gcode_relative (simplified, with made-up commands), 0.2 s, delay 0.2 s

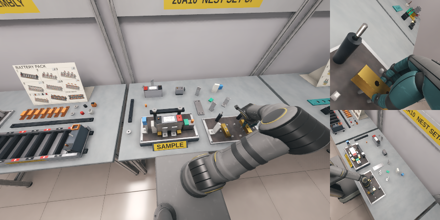R 307 -400 71, 0 0 -100, 2 -100 0, 18, tips 12 25 104, 18 55 105, 4 56 105. Base. Head -6 53. Camera 13 150 691, 60 -6 -80, -10 -100 0

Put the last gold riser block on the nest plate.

G91 G1 X0.3 Y-0.7 Z-12.7 A0.0 B0.0 C0.0 S3.9
